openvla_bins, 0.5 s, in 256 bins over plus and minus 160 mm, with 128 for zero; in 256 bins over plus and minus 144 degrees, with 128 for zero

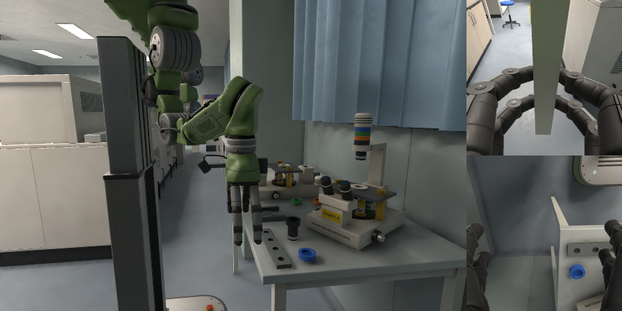R 20 140 526, 1 99 17, -10 -17 98, 126, tips 18 -74 147, 18 74 147, -18 74 147, -18 -74 147. L -232 -101 1537, -95 31 4, -1 -15 99, 15, tips 18 16 146, 18 -15 146, -18 -15 146, -18 16 145. Base. Camera 1195, -2 -99 -17

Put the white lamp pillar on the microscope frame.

128 128 127 128 128 128 255 128 128 128 128 128 128 128 128 128 128 128 128 224 158 88 135 135 112 0 128 128 128 128 128 128 128 128 128 128 128 128 128 128 128
